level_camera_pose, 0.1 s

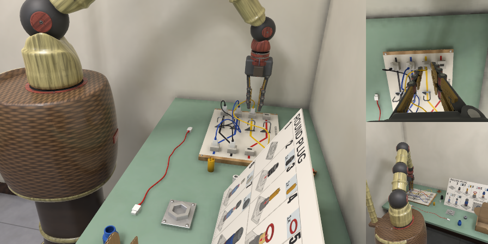R 270 457 1069, 1 100 6, 97 0 -22, 25. Camera 531, 0 45 89, 100 0 0
R568614517501600506597500478025

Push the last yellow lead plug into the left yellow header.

R567614517501600506597500478000
